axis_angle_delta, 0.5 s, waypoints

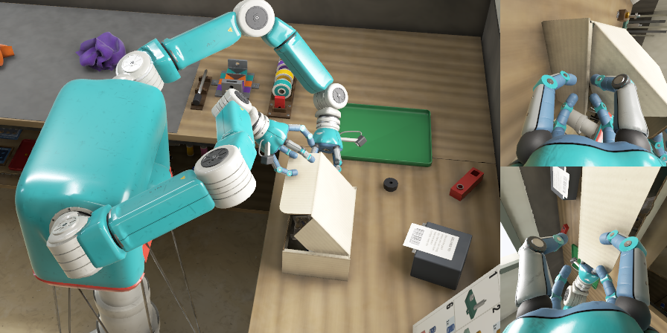R 453 124 226, 74 6 -67, -52 68 -52, 64, tips 0 -39 123, 39 0 123, 0 39 123, -38 0 123. L 509 198 87, -2 -84 -54, 70 -40 59, 32, tips 0 23 123, 23 0 123, 0 -22 123, -22 0 123. Base. Camera 487 -1187 1454, -8 72 -69, 99 11 -1

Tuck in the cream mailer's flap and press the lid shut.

right position: 1.2 0.0 -4.4; gripper: 6.4; thumb: 0.0 0.1 0.0; index: 0.1 0.0 0.0; middle: 0.0 0.1 0.0; ring: 0.0 0.0 0.0
left position: 0.1 -0.3 -1.8; rotation: -0.09 0.49 0.87 0.1; gripper: 3.2; thumb: 0.0 0.0 0.0; index: 0.0 0.0 0.0; middle: 0.0 0.0 0.0; ring: 0.0 0.0 0.1
base: 0.0 0.0 0.0
